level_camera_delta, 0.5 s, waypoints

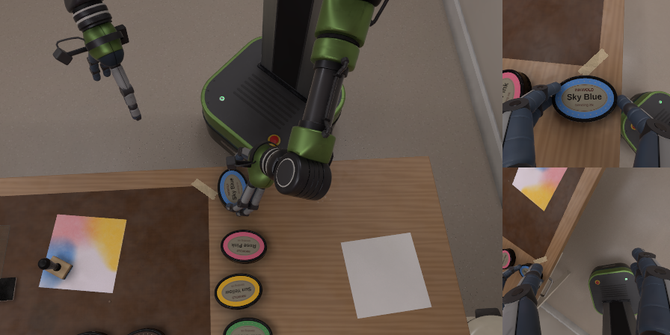R -268 700 430, -4 96 -29, -62 20 76, 126, tips 0 -75 146, 12 74 147, -12 74 147. L -35 835 275, -52 85 -11, -9 7 99, 87, tips 0 53 145, 12 -45 147, -12 -57 147. Camera 860, 0 93 36, 100 0 0

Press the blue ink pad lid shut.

R500500500 L497480499499502496493t500492500i500503499m500507500
